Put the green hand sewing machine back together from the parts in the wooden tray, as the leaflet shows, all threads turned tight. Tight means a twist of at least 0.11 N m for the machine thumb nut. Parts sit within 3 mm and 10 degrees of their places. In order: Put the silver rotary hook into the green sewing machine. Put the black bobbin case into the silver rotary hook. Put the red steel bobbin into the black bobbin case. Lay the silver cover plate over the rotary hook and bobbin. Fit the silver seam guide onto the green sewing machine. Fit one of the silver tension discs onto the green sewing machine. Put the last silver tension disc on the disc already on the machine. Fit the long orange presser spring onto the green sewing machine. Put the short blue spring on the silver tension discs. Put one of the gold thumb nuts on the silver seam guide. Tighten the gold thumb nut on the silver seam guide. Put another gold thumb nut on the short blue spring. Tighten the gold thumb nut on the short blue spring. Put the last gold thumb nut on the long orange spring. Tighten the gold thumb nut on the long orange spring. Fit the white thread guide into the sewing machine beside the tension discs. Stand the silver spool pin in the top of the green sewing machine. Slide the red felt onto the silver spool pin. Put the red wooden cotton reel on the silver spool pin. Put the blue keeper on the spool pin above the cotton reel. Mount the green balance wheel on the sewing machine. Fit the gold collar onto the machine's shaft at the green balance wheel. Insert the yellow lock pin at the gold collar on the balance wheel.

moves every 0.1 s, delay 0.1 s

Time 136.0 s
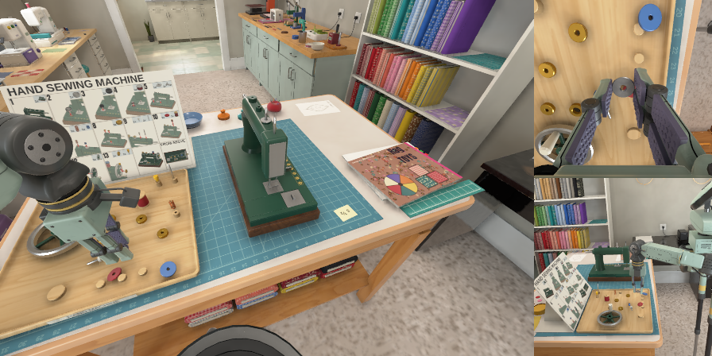C544 R430596311500600503520503402025e412546221 E483543

R535472530501514500500e493491541
R534472530501514500500e492497545
R535473530501514500500e497493545
R535473530502513500500
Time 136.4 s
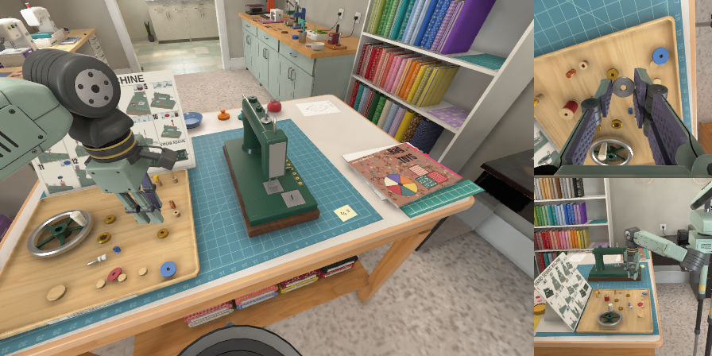C544 R446583324500600504498504400025e411542241 E483543

R536472530502513499500
R535472530503514498500
R535472530505514497500
R536472531506513496500e504504543
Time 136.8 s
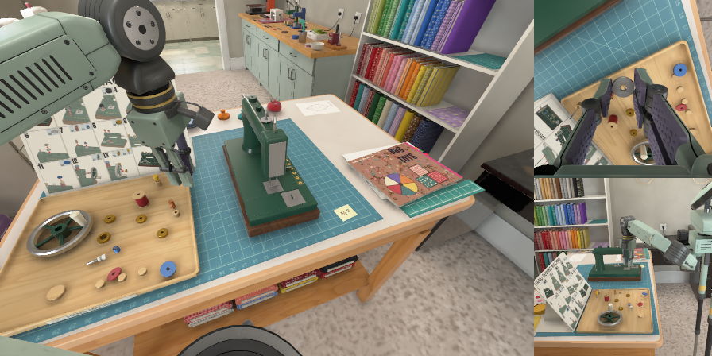C544 R462571337504600508478509403025e414536258 E483543

R536473530506513496500e506506545
R536474531506514496500e512498540
R535474531505514497500
R537474532504514499500
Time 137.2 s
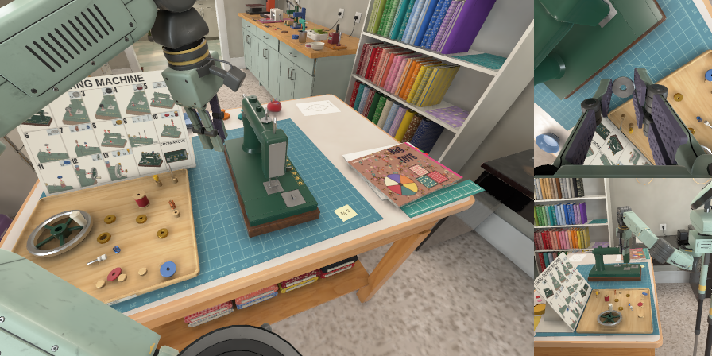C544 R478558350512598514458517411025e420536278 E483543

R536478531502514502500
R534481531499515505500
R530487528495514507500
R527493524493512509500
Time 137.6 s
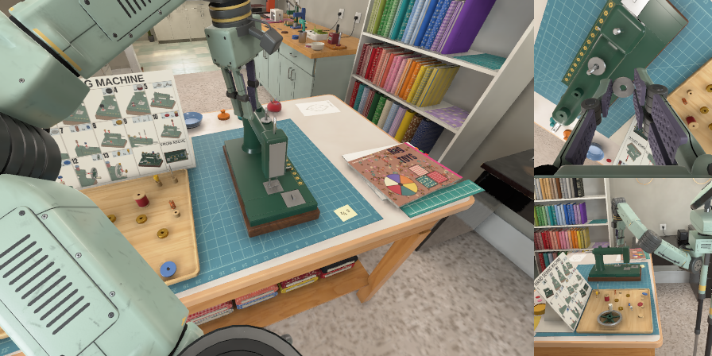C544 R493550363508599508439511422025e437530296 E483543

R518504517494508508500
R511511511495505506500
R504510505498503503500
hold
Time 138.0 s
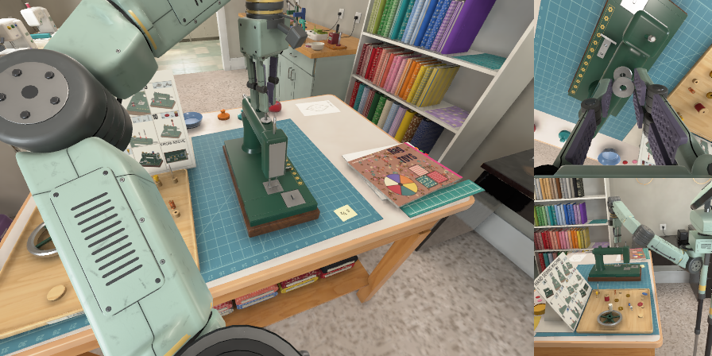C544 R499553369500600500431500428025e447529305 E483543

R500500499500500500500
hold
hold
hold
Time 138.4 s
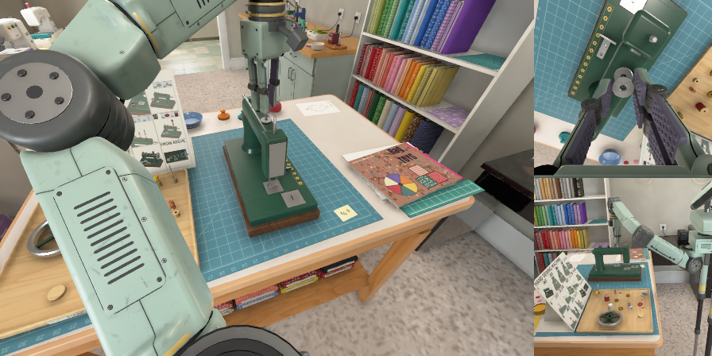C544 R499553369500600500431500428025e447529305 E483543

hold
R499502500
R499503500
R500503500
R500502500
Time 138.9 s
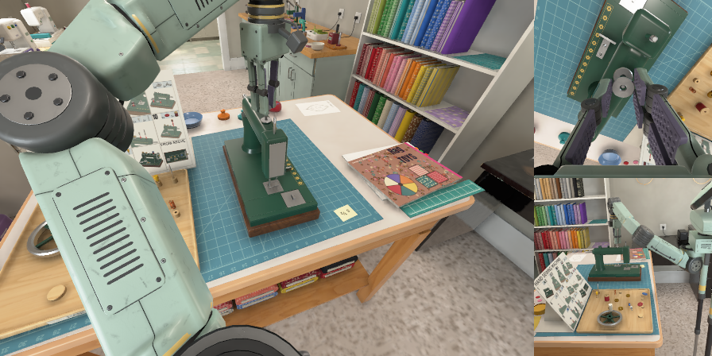C544 R499554368500600500431500428025e446529305 E483543

R500502500
hold
hold
hold
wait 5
